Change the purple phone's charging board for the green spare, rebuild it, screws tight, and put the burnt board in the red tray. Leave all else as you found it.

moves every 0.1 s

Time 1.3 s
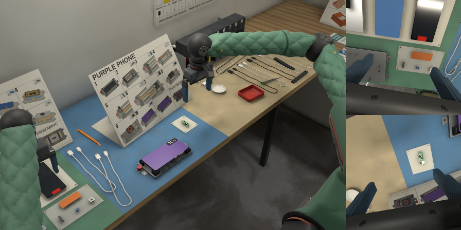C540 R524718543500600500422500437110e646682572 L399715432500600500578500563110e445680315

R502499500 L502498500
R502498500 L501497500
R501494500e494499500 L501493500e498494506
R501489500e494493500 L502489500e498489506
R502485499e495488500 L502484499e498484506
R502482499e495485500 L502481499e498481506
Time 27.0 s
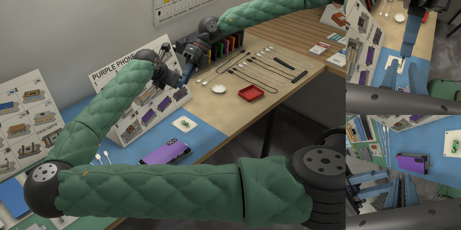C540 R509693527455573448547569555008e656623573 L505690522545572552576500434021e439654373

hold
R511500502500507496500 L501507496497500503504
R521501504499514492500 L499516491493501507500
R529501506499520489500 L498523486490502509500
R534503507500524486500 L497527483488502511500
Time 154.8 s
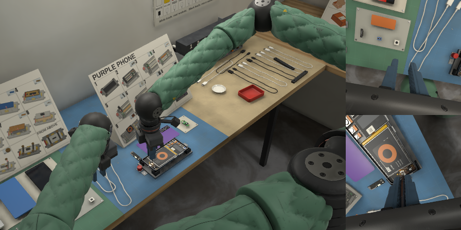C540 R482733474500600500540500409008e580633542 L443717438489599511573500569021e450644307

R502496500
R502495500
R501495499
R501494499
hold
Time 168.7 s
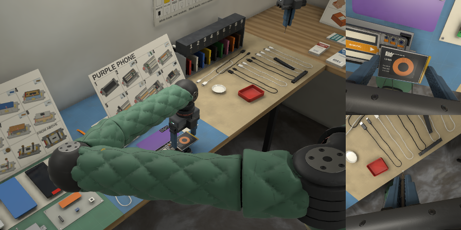C540 R619676608500600500593500536008e734615554 L512738501500600499572500569089e444661396

L527499519e511506534
L527498519e512506534
L527499519e513506534
L527500519
L525504517
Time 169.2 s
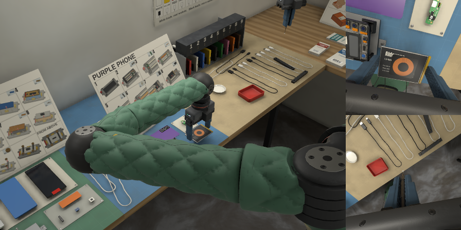C540 R619676608500600500593500536008e734615554 L526739511500600499572501569089e450663412

L517512511
L509519505
L502519500
L500514498
L500509498
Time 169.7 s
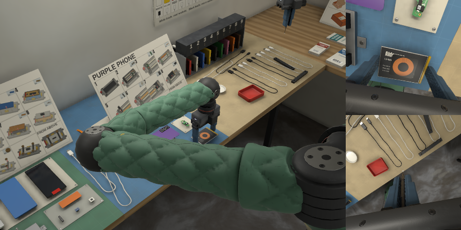C540 R619676608500600500593500536008e734615554 L530747515500600499572500569089e453669417

L500506499
hold
L500500499
hold
hold
L500500499500500500513
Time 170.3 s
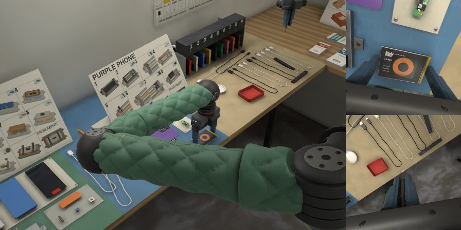C540 R619676608500600500593500536008e734615554 L530749515500600500572500569089e453670417

hold
hold
hold
L500493498e501495505
R500498498 L500485498
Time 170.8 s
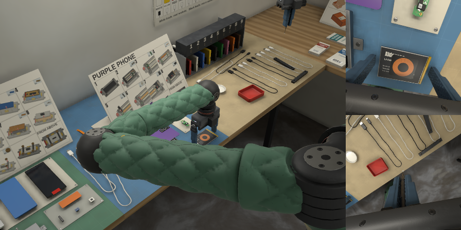C540 R619676608500600500593500536008e734615554 L530749515500600500572500569102e453669417

L500475499
L500468498
L494468493501506500460
L483475484502516500460
L473484475504526500460e484486466
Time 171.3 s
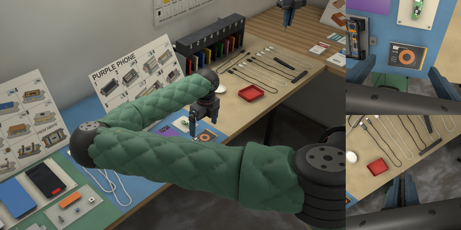C540 R619676608500600500593500536008e734615554 L529736513500600501576499565102e450662413

L467494469505531500460e483489457
L465499467505534500460e484491453
L464501466505535500462e486494450
L465501467505535500500e488493450
L465501467505534500500
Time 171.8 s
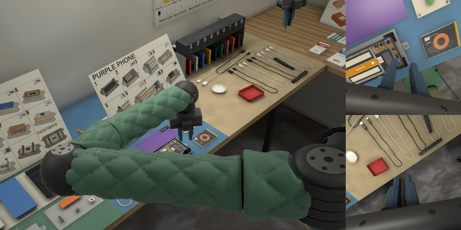C540 R619676608500600500593500536008e734615554 L510735496504599510600496506024e441656386

L466500467505534500500
L465501465505535500500
L465501465505535500500
L465501466505535500500e499492453
L470500470504531500500
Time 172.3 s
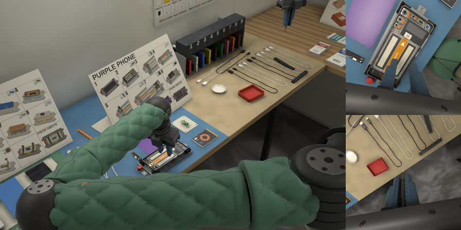C540 R619676608500600500593500536008e735615554 L492736479512598514585498447024e438653357

L476500476503524500500
L485500484502516500500
L493499493
hold
L500499499500500500500
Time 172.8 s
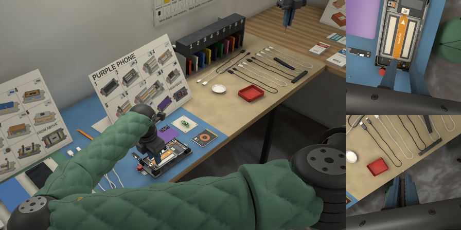C540 R619676608500600500593500536008e734615554 L485736473515598514569500428024e439652348

hold
hold
hold
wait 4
L500508499500500500489
L499515499
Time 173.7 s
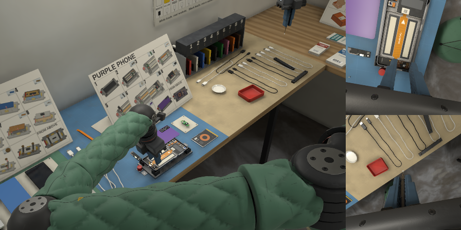C540 R619676608500600500593500536008e734615554 L485737473515598514569500428024e439652348

L499516499
L499509499501500500500
L502504497
L503501496
L502502497
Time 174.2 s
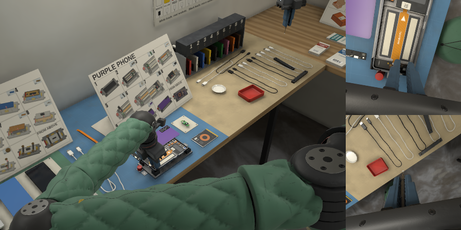C540 R619676608500600500593500536008e734615554 L485742472515598515569500428013e439654348

L501503498
L501503498
hold
hold
hold
L501501498500500500487
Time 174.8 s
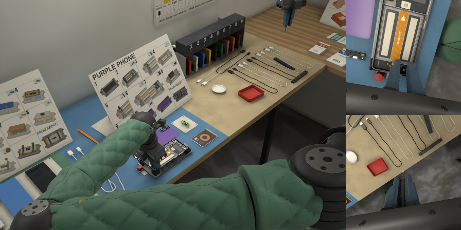C540 R619676608500600500593500536008e734615554 L485743472515598515569500428013e439655348

L501501497
hold
hold
hold
L500500499
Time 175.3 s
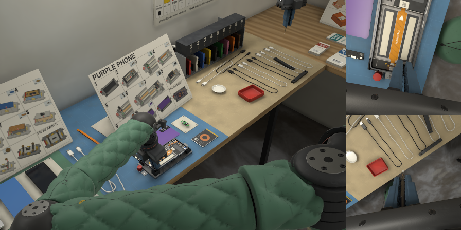C540 R619676608500600500593500536008e734615554 L485743472515598514569500428005e439655348

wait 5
L500499499
hold
L500498499
hold
hold
hold
L500497498
hold
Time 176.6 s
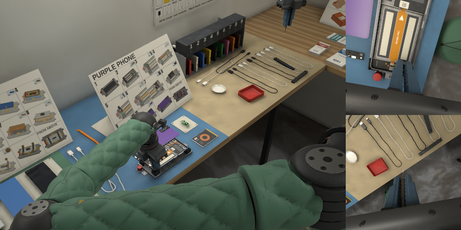C540 R619676608500600500593500536008e734615554 L485742472515598515569500428005e439655348

L500498499
hold
hold
hold
hold
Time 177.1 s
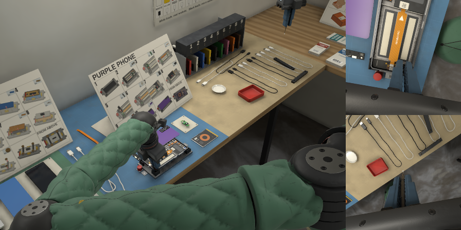C540 R619676608500600500593500536008e734615554 L485742472515598515569500428005e439655348

L500498498
L500496498
L499495498
L499496495
L498496492
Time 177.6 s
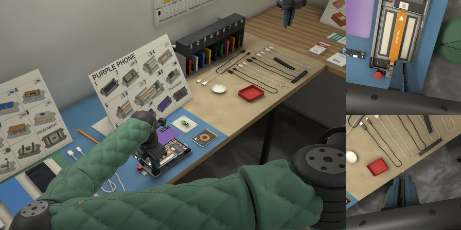C540 R619676608500600500593500536008e734615554 L485741471515598515569500428005e439654347

L498491492
L498483495e499491500
L499475499
L502470505
L512471517
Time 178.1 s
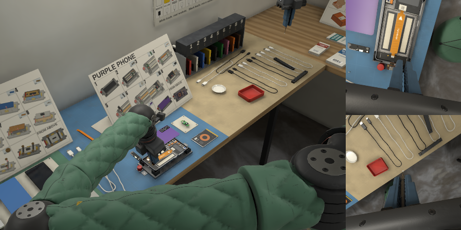C540 R619676608500600500593500536008e734615554 L484734470515598515569500428005e439650345

L523476530
L532487538e496499554
L537496541
L539500540
L539501539
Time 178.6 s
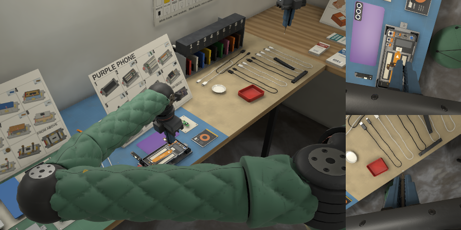C540 R619677609500600500593500536008e734615554 L501726489515598514569500428005e438650369

L538500539e507506561
L538500540e510503563
L539500540
L538501540
L539501540
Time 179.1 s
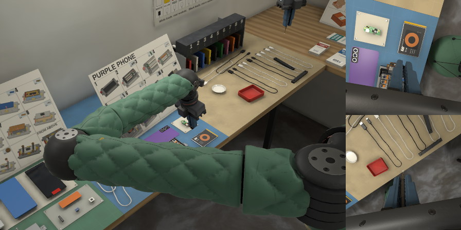C540 R619676608500600500593500536008e734615554 L521727511515598514569500428005e443652399

L538500540e520507557
L539500540e524505559
L538500540e525506555
L539500540e527508553
L538500540e530509552
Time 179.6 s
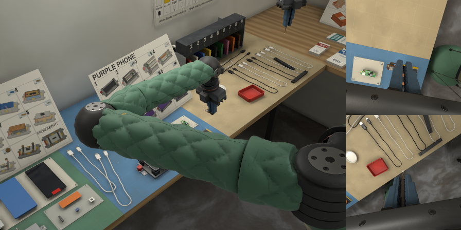C540 R619676608500600500593500536008e734615554 L541728532515598514569500428005e455655426

L537500539e531507549
L538501539e534508549
L538500539e536509547
L538500539e538507546
L539500540
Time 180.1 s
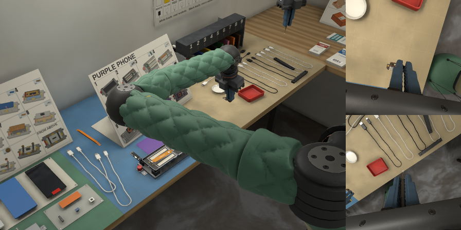C540 R619676608500600500593500536008e734615554 L561729553515598514569500428005e471657450

L539500541
L537500540
L538500540e548506541
L538500539e550506539
L536499537e549505535
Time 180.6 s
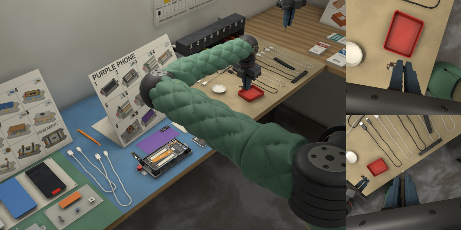C540 R619676608500600500593500536008e734615554 L581730575515598514569500428005e493659469

L529500530
L519499520
L509498509
hold
L499498499
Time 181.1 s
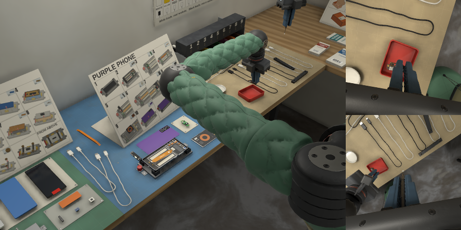C540 R619676608500600500593500536008e734615554 L590731585515598514569500428005e504660477

hold
hold
hold
L498511496
L495524493
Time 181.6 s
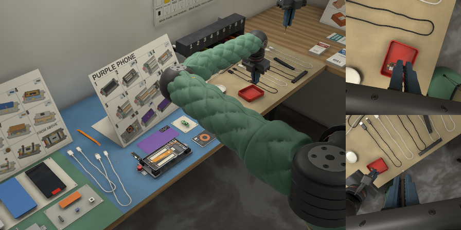C540 R620676608500600500593500536008e734615554 L590732585515598515569500428005e505661477

L495529493e506520500
L497525495e508517501
L499519497e510514503
L500515498
L500510499
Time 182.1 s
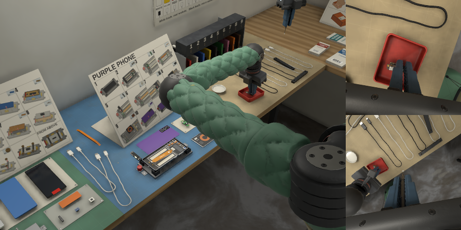C540 R619676608500600500593500536008e734615554 L589746583515598514569500428005e505667475

L500506499
hold
L500499498
hold
hold
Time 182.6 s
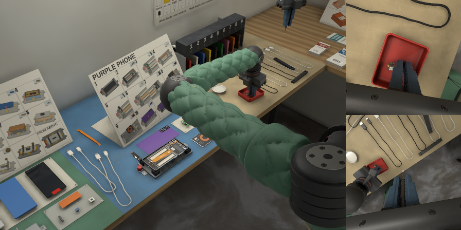C540 R619676608500600500593500536008e734615554 L589747583515598515569500428005e505668475

hold
hold
L500499498500500500510
L500499498500500500509
hold
hold
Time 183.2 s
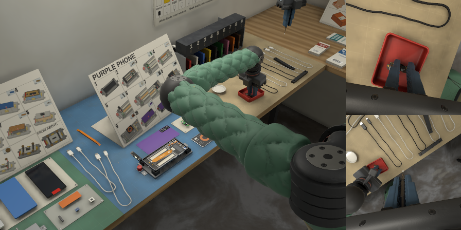C540 R619676608500600500593500536008e734615554 L589748583515598514569500428014e505668475

L500498499
hold
L500496499
L500488499
L499477498
L497466497
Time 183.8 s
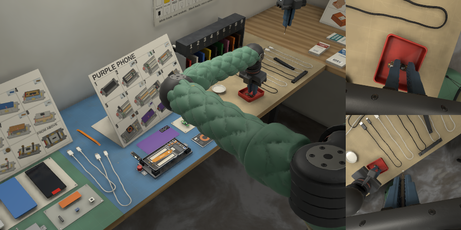C540 R619676608500600500593500536008e734615554 L589743583515598514569500428014e504667475

L491464492500500500510e494484500
L478475483e482487491
L464487474
L456497468
L452500467e464503470
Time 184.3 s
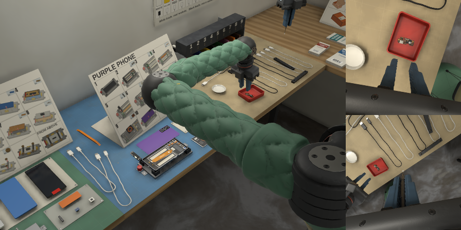C540 R619676608500600500593500536008e734615554 L575733574515598515569500428024e489660466

L454502467e468504471
L453502467e468502469
L455502466e469504467
L455502467e472503468
L454502467e472502465
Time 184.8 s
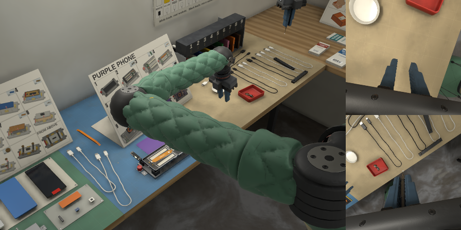C540 R619676608500600500593500536008e735615554 L551735557515598515569500428024e470660447

L452502467e474502465
L453502467e475503463
L454502466e477502463
L454502466e478500462
L457502469
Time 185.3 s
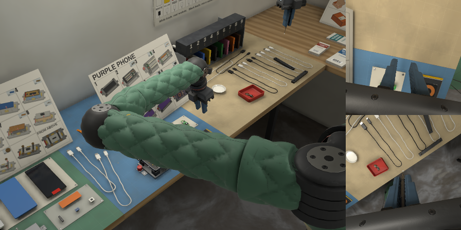C540 R619676608500600500593500536008e734615554 L527737541515598515569500428024e455658425

L464501475
L474500482
L489500490
hold
hold
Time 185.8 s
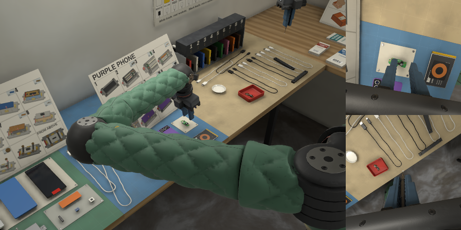C540 R619676608500600500593500536008e735615554 L516738533515598514569500428024e450659415

L500498499
hold
hold
hold
hold
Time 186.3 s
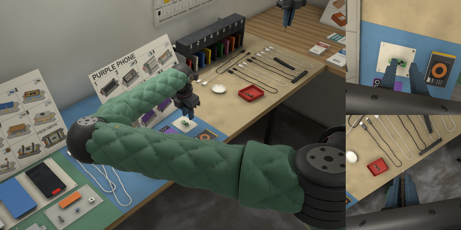C540 R619676608500600500593500536008e734615554 L516737533515598514569500428024e450659415

hold
hold
hold
L499498498
hold
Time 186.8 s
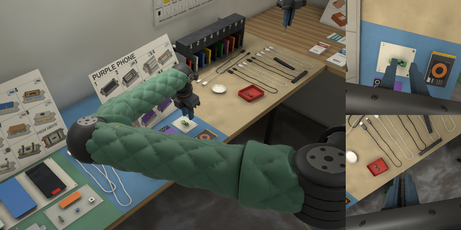C540 R619676608500600500593500536008e735615554 L515737533515598514569500428024e450658415

hold
hold
hold
L501509499500502500488
L501518498500504500500
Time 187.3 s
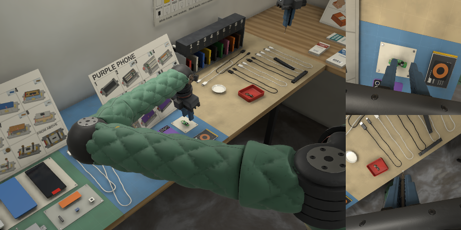C540 R619676608500600500593500536008e735615554 L516740533515598514568500426024e450659415

L501518498500504500500
L500510499
L500506499e504503508
L500505498
L499502499
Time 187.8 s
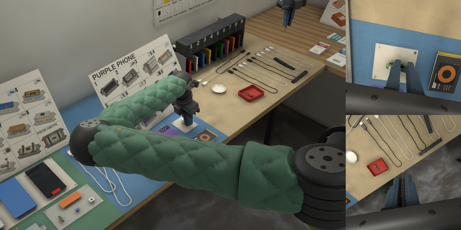C540 R619676608500600500593500536008e735615554 L516746533516598514566500425012e451662416

hold
hold
L500499498500500500488
hold
L500499499
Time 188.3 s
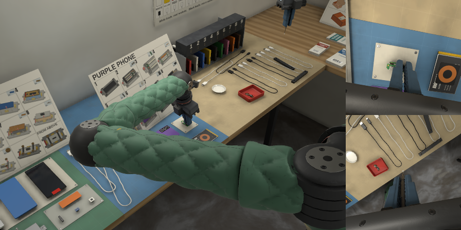C540 R619676608500600500593500536008e734615554 L516746533516598513566500425005e451662416

hold
hold
hold
hold
hold
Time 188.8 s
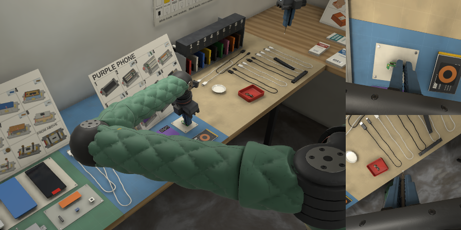C540 R619676608500600500593500536008e734615554 L516746533516598513566500425005e451662416

hold
hold
hold
hold
hold
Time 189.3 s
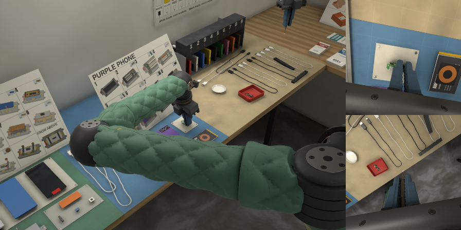C540 R619676608500600500593500536008e734615554 L516746533516598513566500425005e451662416

hold
hold
L500497499
L500493499
L500485499
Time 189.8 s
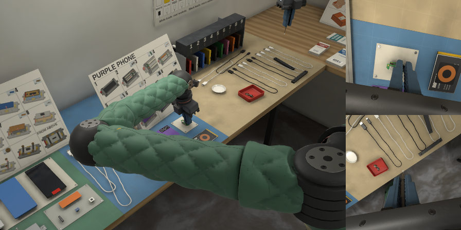C540 R619676608500600500593500536008e734615554 L516744533516598513566500425005e451662416

L500477498
L498471494
L495469486
L488478471e490489478
L481489458500499500500e486492464
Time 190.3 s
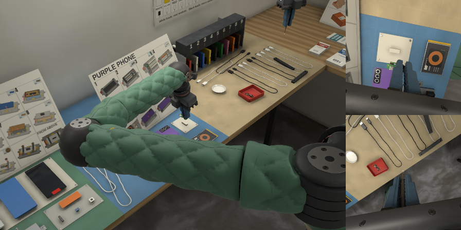C540 R619676608500600500593500536008e734615554 L512732526515598514566500425005e447655409

L478496450
L477498447500499500500
L477498448500499500500
L477499448499499500500e491498452
L478499449499499500500e493496452
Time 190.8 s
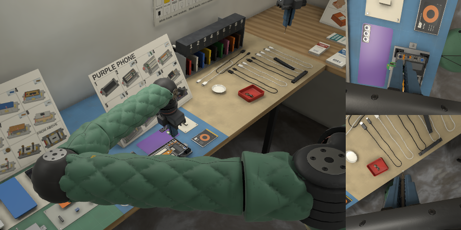C540 R619676608500600500593500536008e735615554 L500732499515598514567500426005e440653382

L478498449e495496451
L478498449500498499500e497497448
L477499448e499496446
L478502452
L481507461
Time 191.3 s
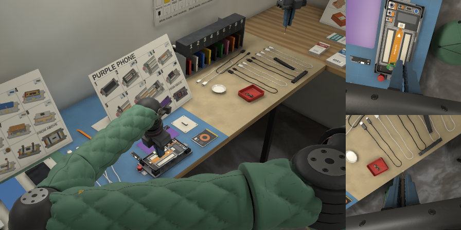C540 R619676608500600500593500536008e735615554 L489732474515598515569500428005e438651352

L485513474
L490517486
L494516494
L497512498500499501500
L500506498
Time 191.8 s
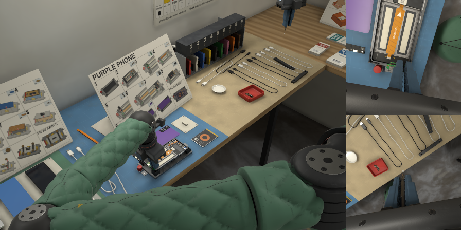C540 R619676608500600500593500536008e734615554 L484740469515598514569500428005e439653344

L501501498
hold
hold
hold
hold
L501501502
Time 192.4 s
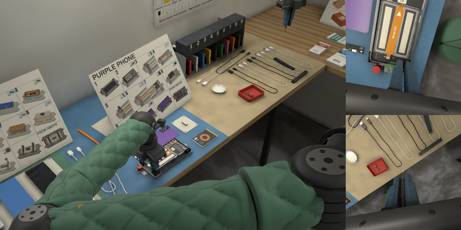C540 R619676608500600500593500536008e734615554 L485740469515598514570500428005e439654344

L501502505
L502502506
L502501504
L502501502
L501502500
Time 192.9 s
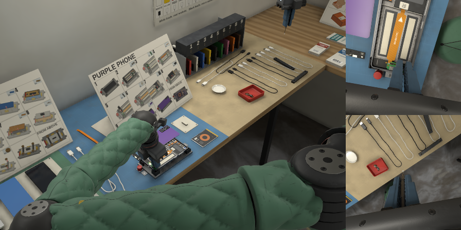C540 R619676608500600500593500536008e734615554 L486741472515598514569500428005e439655348

L500502499
L500503498
L500504498
L500504498
L500503499
